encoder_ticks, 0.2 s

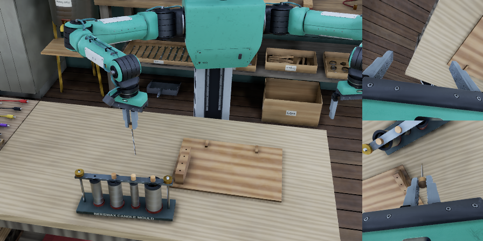R joints 107 54 -99 87 100 -95 59, 635 -382 1062, 1 1 -100, -46 -89 -1, 15. L joints 101 54 -92 91 97 -97 37, 623 356 1048, 0 0 -100, 0 -100 0, 110. Torso joints 599. Camera 1808 -307 1923, -81 6 -59, 8 100 -1
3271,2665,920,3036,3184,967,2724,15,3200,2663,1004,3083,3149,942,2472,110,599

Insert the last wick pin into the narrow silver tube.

3274,2650,915,2924,3174,953,2627,0,3199,2663,1004,3083,3148,943,2472,110,601
